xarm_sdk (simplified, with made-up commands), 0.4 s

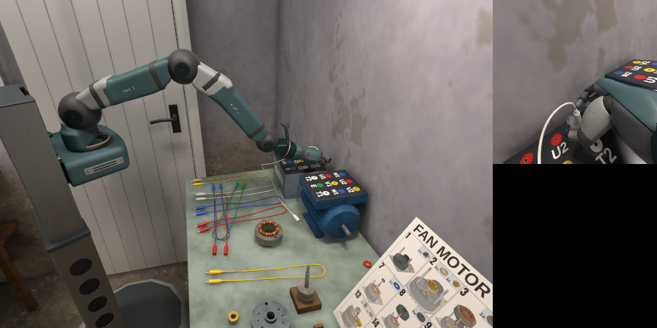R 714 -417 133, 80 10 -59, 14 -99 2, 10, tips 18 30 107, 18 65 108, 6 44 73. Base. Camera -112 -967 657, 56 67 -49, 75 -66 -3
arm.set_servo_cartesian([714.3, -416.6, 133.3, 178.3, -54.0, 9.4])
arm.set_gripper_position(89)
arm.move_thumb(17.6, 29.5, 107.2)
arm.move_index(17.7, 65.4, 108.2)
arm.move_middle(6.4, 43.7, 72.6)
base.move(0.0, 0.0, 0.0)

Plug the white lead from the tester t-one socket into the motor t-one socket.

arm.set_servo_cartesian([712.7, -417.3, 142.6, 178.4, -54.0, 9.4])
arm.set_gripper_position(73)
arm.move_thumb(17.5, 29.8, 106.2)
arm.move_index(17.7, 63.4, 107.2)
arm.move_middle(6.5, 43.1, 74.6)
